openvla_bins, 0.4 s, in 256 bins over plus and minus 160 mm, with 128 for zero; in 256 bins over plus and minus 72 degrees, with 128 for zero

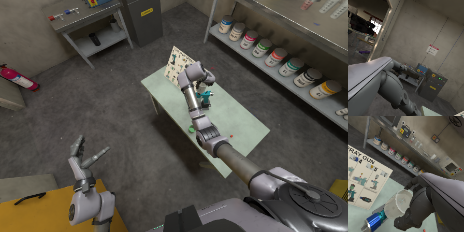R 188 -204 752, 2 36 93, 84 -51 18, 49, tips 15 3 124, 24 89 126, 5 44 70, -11 41 63, -27 38 57. L -341 119 497, 25 -71 66, 91 40 8, 96, tips 15 12 123, 26 -105 124, 5 -106 125, -16 -106 122, -40 -102 103. Base. Head -18 69. Camera 958, 0 -36 -93

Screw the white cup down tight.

129 126 128 128 99 54 128 128 128 128 128 128 128 128 128 129 128 128 129 128 128 129 128 128 128 128 128 128 255 128 128 128 128 128 128 128 128 128 128 128 128 128 128 128 128 128 128 128 128
